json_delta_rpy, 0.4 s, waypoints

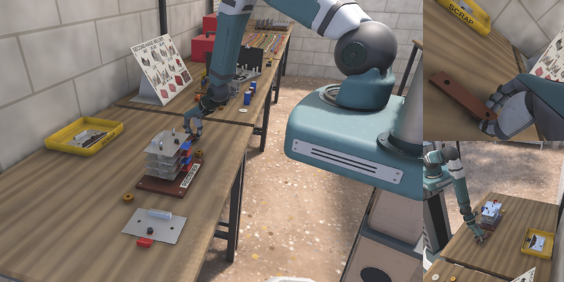R 582 -100 21, -1 -4 -100, 99 -16 0, 21, tips 15 27 124, 23 63 125, 7 64 125. Base. Camera -23 687 552, 48 -73 -49, -83 -56 2

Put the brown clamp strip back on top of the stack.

{"arm": {"position": {"x": -3.5, "y": 9.7, "z": 82.0}, "rotation": {"roll": 0.0, "pitch": -0.1, "yaw": 0.9}, "grip": 0.06, "thumb": {"thumb_x": 1.9, "thumb_y": 19.2, "thumb_z": -5.7}, "index": {"index_x": -1.6, "index_y": -10.4, "index_z": -3.4}, "middle": {"middle_x": -0.6, "middle_y": -9.2, "middle_z": -3.5}}, "base": {"forward": -0.1, "left": 0.0, "turn_left": 0.0}}
